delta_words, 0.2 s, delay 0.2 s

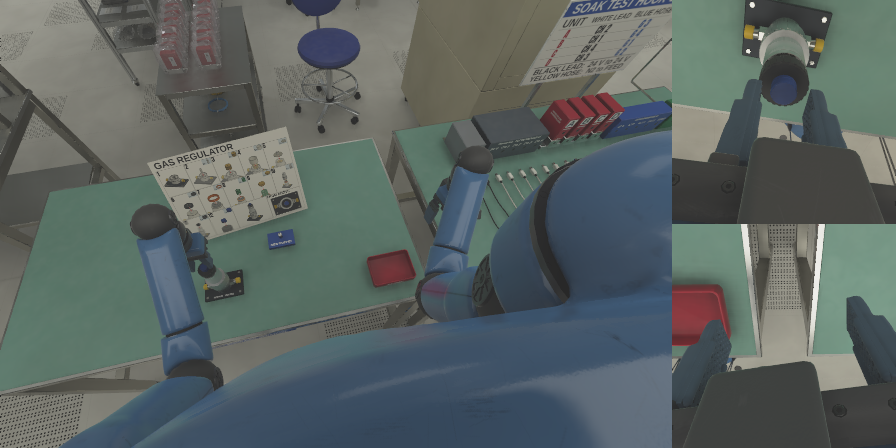R 321 739 453, 0 100 0, 92 0 39, 94. L -359 723 283, 0 100 0, 98 0 22, 35. Base. Camera 916, 0 87 49, 100 0 0

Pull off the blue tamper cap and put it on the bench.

R right 0 L right 1 down 18 B500500500
